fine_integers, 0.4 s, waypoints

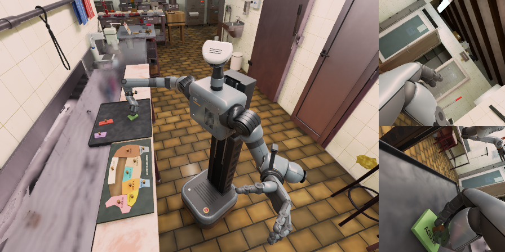R 336 -600 34, 46 16 -87, -21 97 7, 7, tips 17 34 123, 24 57 125, 6 57 124, -13 40 63. L 396 504 436, 97 -18 17, -16 -98 -12, 96, tips 17 13 122, 29 -106 123, 6 -107 125, -18 -107 121. Base. Camera 638 558 874, -45 -60 -66, -80 60 -1
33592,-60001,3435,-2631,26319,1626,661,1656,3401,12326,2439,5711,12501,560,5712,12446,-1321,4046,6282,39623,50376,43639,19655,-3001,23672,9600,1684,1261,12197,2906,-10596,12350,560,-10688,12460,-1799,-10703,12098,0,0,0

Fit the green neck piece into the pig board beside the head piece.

33880,-59507,7573,-2516,26313,1590,0,1772,4549,11983,2341,5024,12281,560,5100,12259,-1325,4147,5780,39618,50400,43634,19648,-2999,23671,9600,1683,1261,12197,2905,-10594,12350,560,-10686,12460,-1800,-10704,12098,0,-2,0
